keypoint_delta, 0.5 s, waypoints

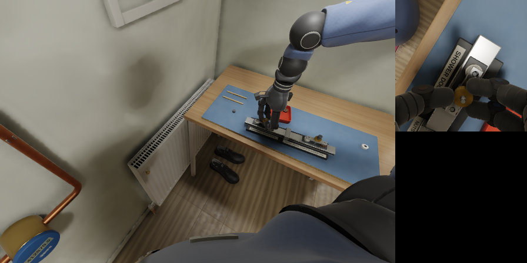R 290 539 481, 0 100 -1, 1 1 100, 13, tips 0 -19 158, 15 15 159, -15 16 159. Base. Camera 606, 1 78 62, 100 -1 0

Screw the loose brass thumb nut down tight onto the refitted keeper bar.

R500501499498500487503499518t500492500i500509500m500508500 B500500500
